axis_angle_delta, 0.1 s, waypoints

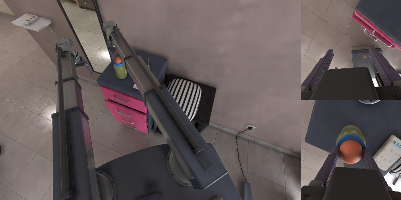R 816 -27 165, 0 0 -100, -31 -95 0, 50. L 733 210 165, 0 0 -100, 0 -100 0, 80. Camera 27 -20 850, 50 -16 -85, -30 -95 0

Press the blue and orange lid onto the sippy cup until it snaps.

right position: 0.0 0.1 0.0; rotation: -0.97 0.22 -0.01 0.3; gripper: 8.0
left position: 0.0 0.0 0.0
